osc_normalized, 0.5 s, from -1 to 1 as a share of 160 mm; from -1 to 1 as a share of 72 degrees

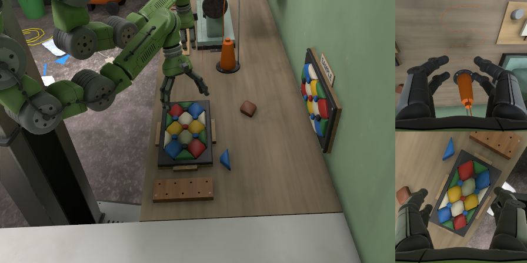R 392 174 956, 22 -25 -94, -78 -62 -1, 125, tips 18 -71 147, 18 70 147, -18 71 146, -18 -71 147. L 328 586 929, 6 8 -99, -17 98 7, 46, tips 18 31 146, 18 -31 147, -18 -31 146, -18 31 146. Base. Camera 643 -774 1704, -17 72 -68, 98 17 -6

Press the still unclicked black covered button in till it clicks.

[0.004, -0.006, 0.006, -0.005, 0.000, 0.017, -0.98, 0.000, 0.000, 0.000, 0.000, 0.000, 0.000, 0.000, 0.000, 0.000, 0.000, 0.000, 0.000, 0.000, 0.000, 0.000, 0.000, 0.000, 0.000, 0.27, 0.000, 0.000, 0.000, 0.000, 0.000, 0.000, 0.000, 0.000, 0.000, 0.000, 0.000, 0.000, 0.000, 0.000, 0.000]
